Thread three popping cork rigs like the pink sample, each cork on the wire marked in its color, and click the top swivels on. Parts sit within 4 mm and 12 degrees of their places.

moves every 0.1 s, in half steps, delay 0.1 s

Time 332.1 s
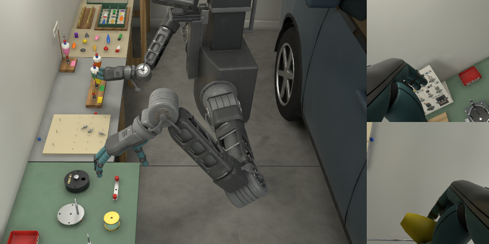C540 R413796683421529554438466429021t515521624i515569625m507544564r490542557e507738736 L470709452500600501599499516096t515512623i521394624m504394625r487393622e553727453

R505472529528474509500
R504474530528474507500
R502474530528474507500
R500474531528474507500
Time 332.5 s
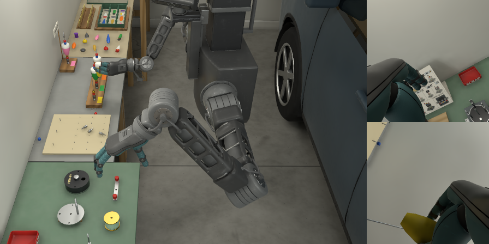C540 R414790688411515542455479413021t515521624i515569625m507544564r490542557e510723737 L470709452500600501599499516096t515512623i521394624m504394625r487393622e553727453

R495474529528474507500
R491478528526478507500
R488484521521482506500
R488490514515488503500
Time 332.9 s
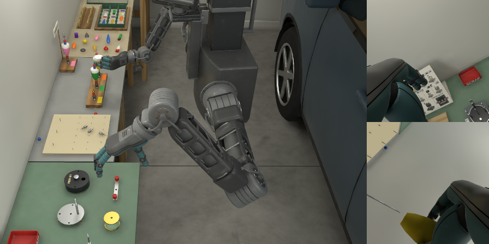C540 R412784694404503528472495404021t515521624i515569625m507544564r490542557e512712736 L470709452500600501599499516096t515512623i521394624m504394625r487393622e553727453

R488494510509492502500
R489498506504496501500
hold
hold
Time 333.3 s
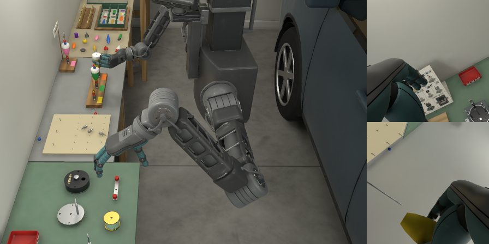C540 R410783695403500523477500403021t515521624i515569625m507544564r490542557e512711736 L470709452501600501599499516096t515512623i521394624m504394625r487393622e553727453

hold
R495500495
R490500488
R483500483
R480502479
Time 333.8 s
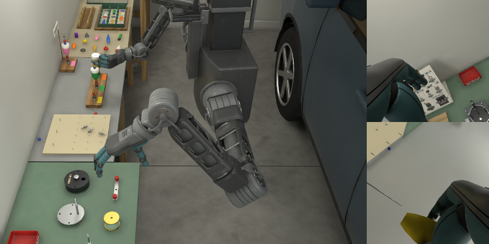C540 R409783694403499523477500403021t515521624i515569625m507544564r490542557e511712736 L470709452501600501599499516096t515512623i521394624m504394625r487393622e553727453

R478506478
R480508477
R485508484
R493508493
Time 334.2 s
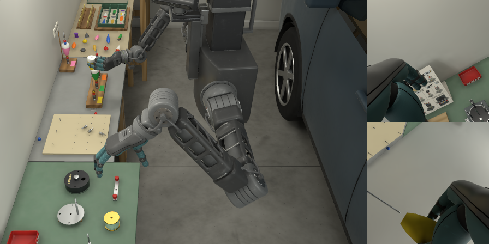C540 R404784690403500523477500403021t515521624i515569625m507544564r490542557e510718736 L470709452501600501599499516096t515512623i521394624m504394625r487393622e553727453

R498510498
R500512500500498500500
R500514500
R500514500
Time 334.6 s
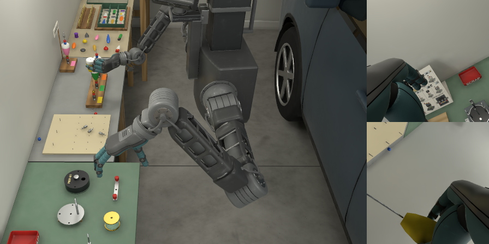C540 R403786689403499523477500403021t515521624i515569625m507544564r490542557e510721737 L470709452501600501599499516096t515512623i521394624m504394625r487393622e553727453

R500510500
hold
hold
hold
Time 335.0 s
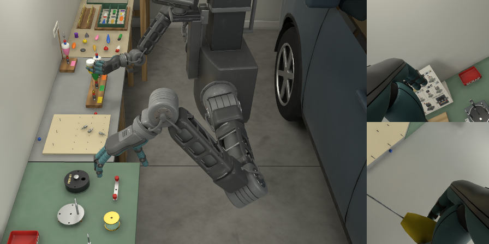C540 R403788689403499522478500403021t515521624i515569625m507544564r490542557e509723737 L470709452501600501599499516096t515512623i521394624m504394625r487393622e553727453

R502512500
R502526500
R500552500
R500572500
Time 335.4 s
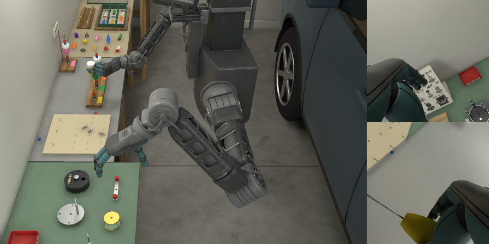C540 R404792689403499522478500403021t515521624i515569625m507544564r490542557e509725737 L470709452501600501599499516096t515512623i521394624m504394625r487393622e553727453

R502584500
R504584499
R502570500
R502552500
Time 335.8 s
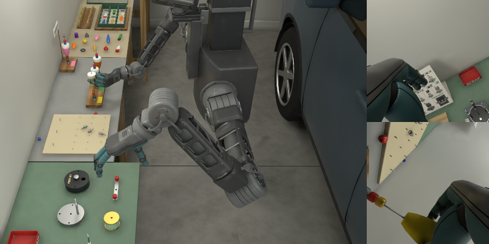C540 R403808689403499522478500403021t514521624i515569625m507544564r490542557e508739736 L470709452500600501599499516096t515512623i521394624m504394625r487393622e553727453

R504534499
R502520500
R502510500
hold
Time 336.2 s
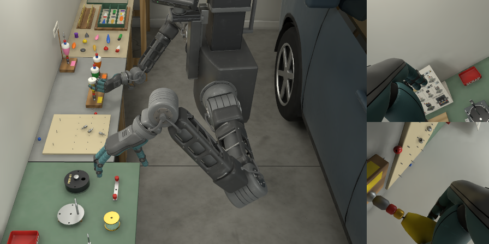C540 R403815689403499522478500403021t514521624i515569625m507544564r490542557e508746734 L470709452500600501599499516096t515512623i521394624m504394625r487393622e553727453

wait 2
Rt500505499i501495499
Rt499500500i500499500
Rt500498500i500502500
Rt500496500i500504500
Rt501491500i500511500m500500502r500499502
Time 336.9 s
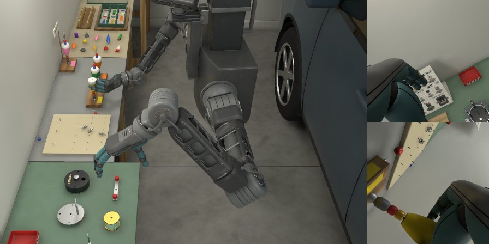C540 R403815689403500522478500403023t514519624i515571626m507544564r490542557e508746734 L470709452501600501599499516096t515512623i521394624m504394625r487393622e553727453

Rt501493500m500500506r500499505
Rt501497500i500506500m500500506r500499506
Rm500500506r500499506
R504500499m500500504
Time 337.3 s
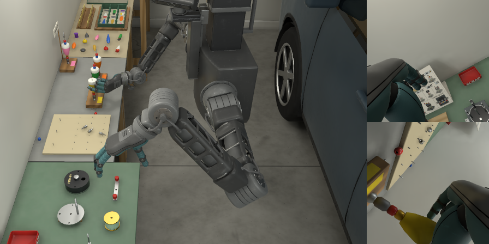C540 R403815689403500522478500403035t515512624i515581626m507544570r490541563e508746734 L470709452501600501599499516096t515512623i521394624m504394625r487393622e553727453

R514500497
R525500493r500500501
R537498491m500500501
R541500490
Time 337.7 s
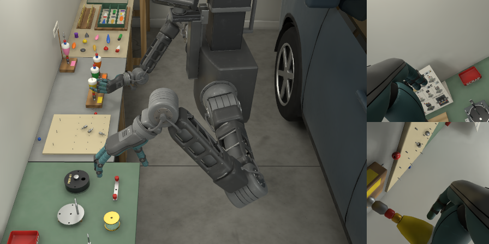C540 R407815688403500522478500403034t515513624i515581626m507544573r490540566e508745735 L470709452501600501599499516096t515512623i521394624m504394625r487393622e553727453

R539500491
R529500493
hold
hold
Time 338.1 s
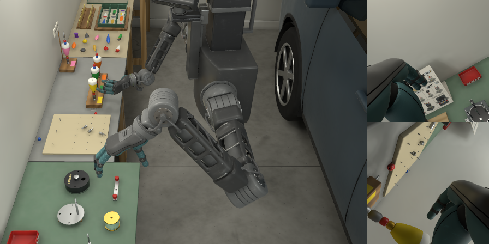C540 R414815686403500522478500403034t515513624i515581626m507544574r490540566e509742736 L470709452501600501599499516096t515512623i521394624m504394625r487393622e553727453

hold
hold
R504498497498502500500t500506500i500494500
R507498493t500512500i500488500
R508496486494504499500t500512500i500487500
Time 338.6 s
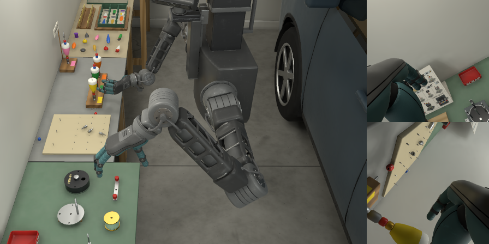C540 R415814686403500523477499403030t515516625i515577626m507544574r490540566e509742736 L470709452501600501599499516096t515512623i521394624m504394625r487393622e553727453

R505492483486508499500t500510500i500493500
R501484471477514498500t500503500i500495500
R495480464471518499500
R488482459467518498500t500503499i501494499m500500499r500500499
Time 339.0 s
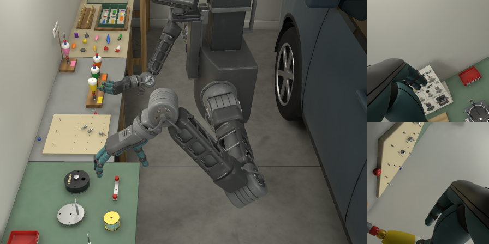C540 R415812682405504530470488405014t515526625i515567626m507543574r490540566e509743735 L470709452501600501599499516096t515512623i521394624m504394625r487393622e553727453

R482488459467518498500t500502500i500499500m499500500r500500501
R478494459467520498500r500500501
R474498460467520498500i500502500m500500501
R473502462467520498500e487560474
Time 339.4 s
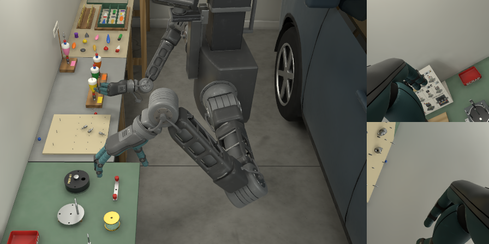C540 R412811674410514541457467416011t515528625i515565626m506543574r490540566e509752733 L470709452501600501599499516096t515512623i521394624m504394625r487393622e553727453

R473504464467520498500
R473504464467520498500
R473506464467518498500
R471506465467518498500
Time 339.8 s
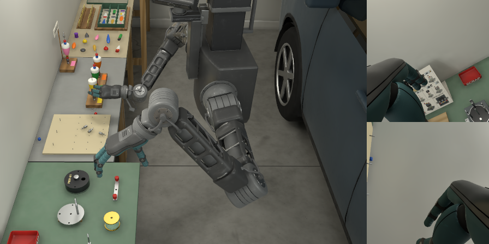C540 R406812666417526548445450433012t515528625i515565625m506544575r490540566e506765727 L470709452501600501599499516096t515512623i521394624m504394625r487393622e553727453

R469506467467520498500
R469506467467520498500
R471508467467520498500
R471508467467518498500
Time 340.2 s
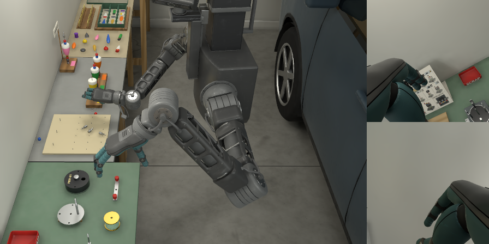C540 R401814659424540552437437455012t515528625i515565625m506544575r490540566e504778717 L470709452501600501599499516096t515512623i521394624m504394625r487393622e553727453

R471508467467518498500
R469508467467520498500
R469508467467520498500
R469510467467520498500e475532442
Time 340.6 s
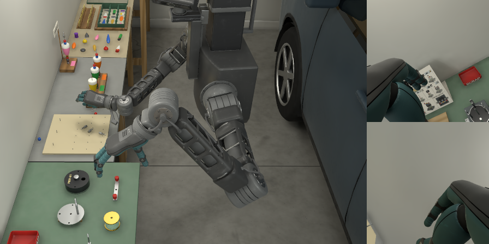C540 R395816652432553550431430481012t515528625i515565625m506544575r490540566e501788706 L470709452501600501599499516096t515512623i521394624m504394625r487393622e553727453

R470510469467520498500
R468510469467518498500
R470510469467518498500
R470508471467520498500
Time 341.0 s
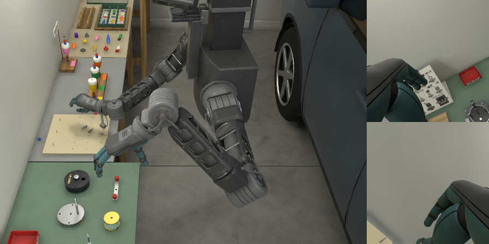C540 R388819646440566545429430507012t515528625i515565625m506544575r490540566e496794693 L470709452501600501599499516096t515512623i521394624m504394625r487393622e553727453

R470508471467520498500
R469508473467520498500
R469510473467518498500
R471510473467518498500
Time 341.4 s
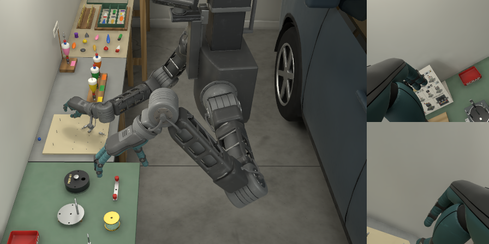C540 R382821639447577536431436534012t515528625i515565625m506544575r490540566e492798680 L470709452501600501599499516096t515512623i521394624m504394625r487393622e553727453

R471510473467520498500
R469510473467520498500
R467510474467520498500e470490449
R469510475467518498500e464484460
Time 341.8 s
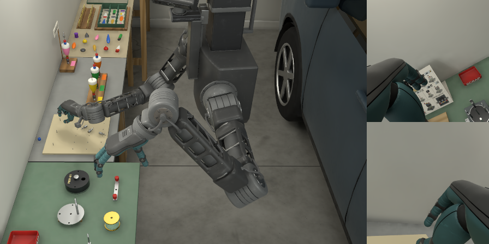C540 R376824633452585523436448557012t515528625i515565625m506544575r490540566e487799668 L470709451501600501599499516096t515512623i521394624m504394625r487393622e553727453

R467510476467518498500e462480468
R467512478467520498500e465480464
R466512480467520498500
R466512480467518498500
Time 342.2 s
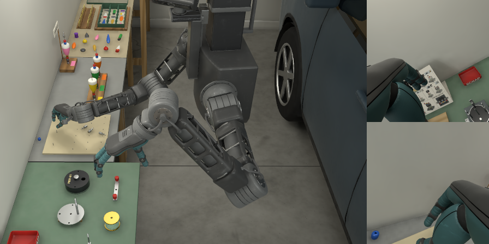C540 R369826628456589509445465576012t515528625i515565625m506544575r490540566e480795660 L470709452501600501599499516096t515512623i521394624m504394625r487393622e553727453

R465512484467518496500
R465516486467520498500
R465518488469520498500
R473520489473516499500
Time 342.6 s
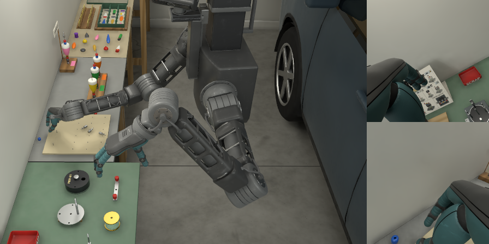C540 R362829624458590493456486589012t515528625i515565625m506544575r490540566e475791651 L470709452500600501599499516096t515512623i521394624m504394625r487393622e553727453

R480518491479512498500
R487520494486508499500
R489516498492504499500
hold
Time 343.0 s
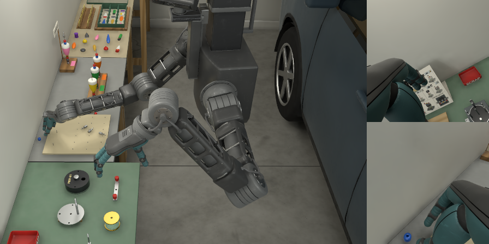C540 R358833622458589484463499593012t515528625i515565625m506544575r490540566e471786646 L470709452500600501599499516096t515512623i521394624m504394625r487393622e553727453

R498502498
hold
hold
hold
hold
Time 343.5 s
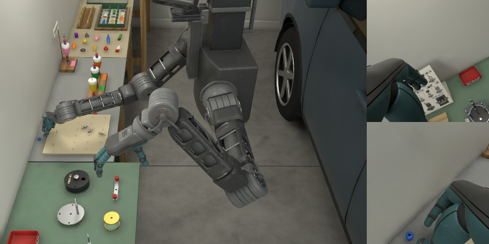C540 R358834622458589483463500593012t515528625i515565625m506544575r490540566e470786645 L470709452501600501599499516096t515512623i521394624m504394625r487393622e553727453

R491506498
R483512495
R472520491e468464483
R470526489e460450481
R477526494e468454482
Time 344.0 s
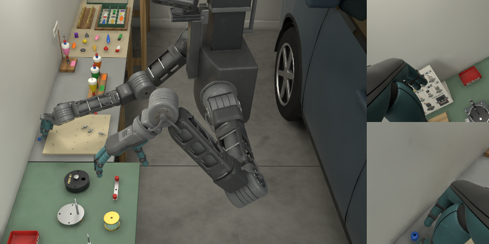C540 R354837620458589483463500593012t515528625i515565625m506544575r490540566e467782643 L470709451501600501599499516096t515512623i521394624m504394625r487393622e553727453

R489520498e481470485
R498516500e491486494
R500510500e496492499
R498504500e496496501
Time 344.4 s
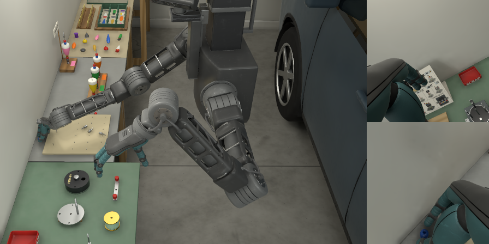C540 R351841620458589483463500593012t515528625i515565625m506544575r490540566e462775640 L470709452501600501599499516096t515512623i521394624m504394625r487393622e553727453

Re498498500
hold
hold
Rt500506500i500495500
hold
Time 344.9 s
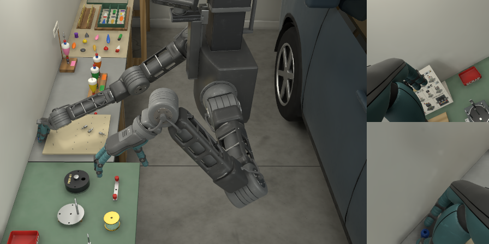C540 R351841620458589483463500593011t515528625i515565625m506544575r490540566e461774640 L470709452501600501599499516096t515512623i521394624m504394625r487393622e553727453

Rt500506500i500495500
Rt499506500i500495500
Rt499506499i501495500
Rt499503499i500498499
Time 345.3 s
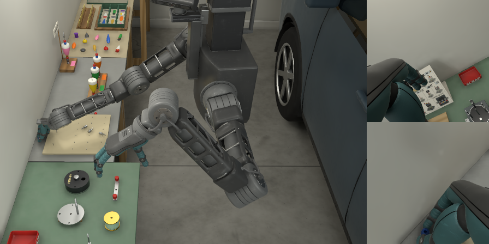C540 R351841619458589483463500593004t516533625i516560626m506544575r490540566e461774640 L470709451500600501599499516096t515512623i521394624m504394625r487393622e553727453

Rt500505498i501496498m500500498r500500498
Rm500500497r500500497
Rt499506498i501495499m500500497r500500497
Rm500500497r500501498
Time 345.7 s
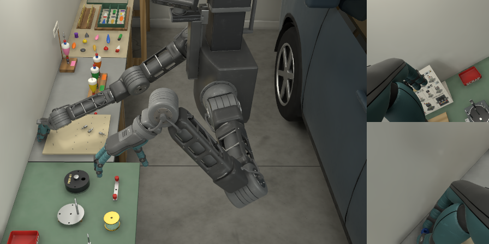C540 R351841619458589483463500593002t516534625i516559625m506544573r490540565e461774640 L470709451500600501599499516096t515512623i521394624m504394625r487393622e553727453

hold
hold
R503496504
R505488507
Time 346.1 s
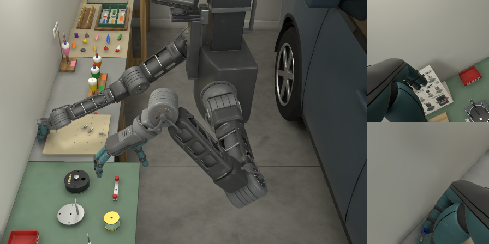C540 R351842620458589483463500593002t516534624i516559626m507544570r490541563e461774640 L470709451500600501599499516096t515512623i521394624m504394625r487393622e553727453

R513476516t500505499m500500499r500500499
R521466527
R537464546500498502500
R552464563
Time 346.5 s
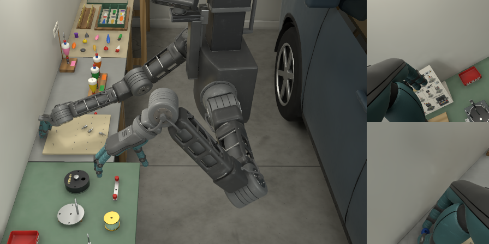C540 R354837623458589483463500593002t515534625i516559626m507544570r490541562e465781647 L470709451500600501599499516096t515512623i521394624m504394625r487393622e553727453

R564470573500496500500
R569472575500494500500
R570470572500494500500
R570464570500496500500e563522586
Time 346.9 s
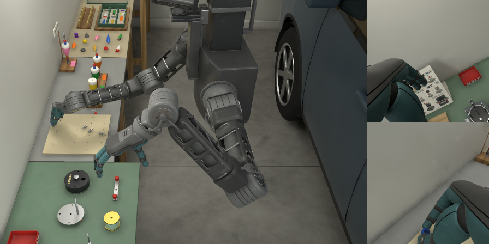C540 R366831637458589482460499592002t515534625i516559626m507544569r490541562e477793666 L470709452500600501599499516096t515512623i521394624m504394625r487393622e553727453

R569458566500496500500e558512583
R569456564500494500500e559504578
R571454562e561500574
R571452562500496498500t501505499e558494573
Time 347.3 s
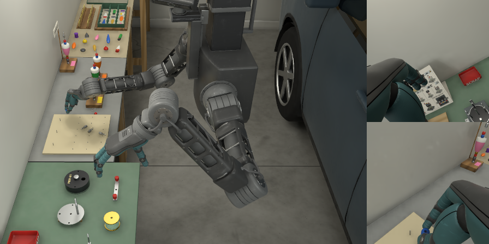C540 R381823651459589481457499590002t515534625i516559626m507544569r490541562e490796683 L470709452500600501599499516096t515512623i521394624m504394625r487393622e553727453

R568450561500494498500e558488573
R568448561500494500500e558482571
R567448563500494500500
R563448566
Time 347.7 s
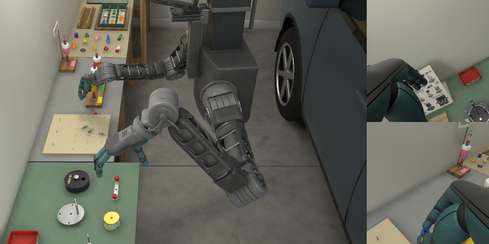C540 R396812664459589479454499589002t516534625i516559626m507544569r490541562e503794698 L470709452500600501599499516096t515512623i521394624m504394625r487393622e553727453

R558446569500496500500
R552444572500494500500
R541444578500494500500
R526444583500496500500e543462543
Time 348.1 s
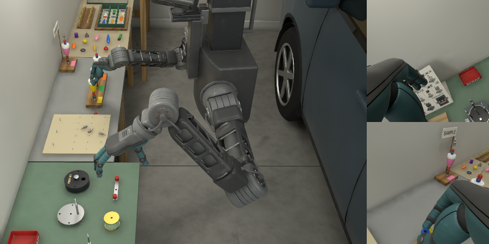C540 R408801678460589478450499587002t516534625i516559626m507544569r490541562e515787711 L470709451500600501599499516096t515512623i521394624m504394625r487393622e553727453

R505452570500496498500
R489464549
R482480522500498500500
R483490505
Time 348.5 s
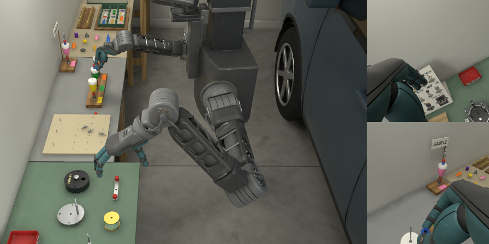C540 R410791692462589476447500585002t516534625i516559626m507544569r490541562e520781718 L470709452500600501599499516096t515512623i521394624m504394625r487393622e553727453

R489498498
R494500499
hold
hold
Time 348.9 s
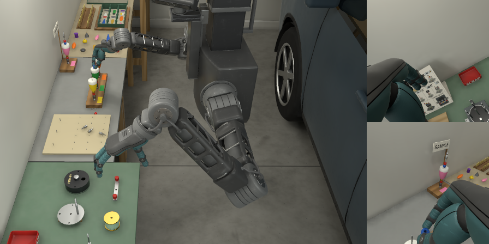C540 R408790693461589476447500585002t516534625i516559626m507544569r490541562e518781718 L470709452501600501599499516096t515512623i521394624m504394625r487393622e553727453

R495500495
R488502490
R481506485
R479510484
